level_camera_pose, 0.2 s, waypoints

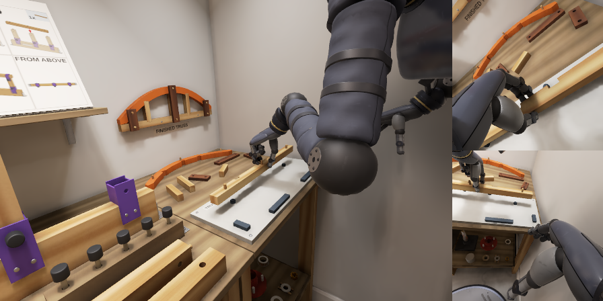R 445 197 631, -35 93 -15, -49 -4 87, 96, tips 15 -12 123, 21 106 124, 4 106 125, -13 107 122, -28 104 102. L 115 255 700, -1 100 0, 78 0 -62, 20, tips 16 -29 124, 25 -64 125, 5 -64 125, -10 -42 56, -22 -42 51. Camera 327, -2 28 96, 100 7 0
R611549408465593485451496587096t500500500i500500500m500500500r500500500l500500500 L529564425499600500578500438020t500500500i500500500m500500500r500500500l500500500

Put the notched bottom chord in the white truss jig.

L540564418499600499578500438005t505463481i496520492m500520491
